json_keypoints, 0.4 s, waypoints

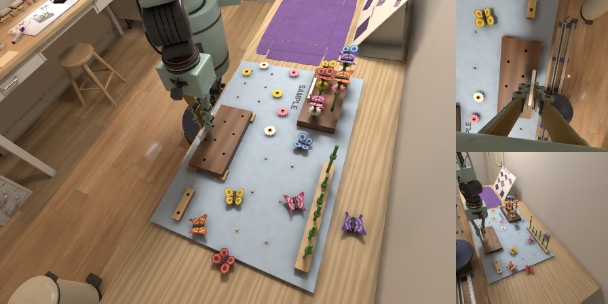R 591 143 915, 0 0 -100, -33 -94 0, 8. Base. Camera 1092 349 1531, -53 -17 -83, -7 99 -15
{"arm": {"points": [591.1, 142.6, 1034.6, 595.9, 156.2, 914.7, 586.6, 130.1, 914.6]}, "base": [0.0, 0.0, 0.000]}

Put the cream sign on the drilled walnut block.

{"arm": {"points": [591.0, 143.6, 1026.6, 595.4, 155.2, 906.6, 587.1, 131.2, 906.7]}, "base": [-0.4, 0.2, 0.000]}
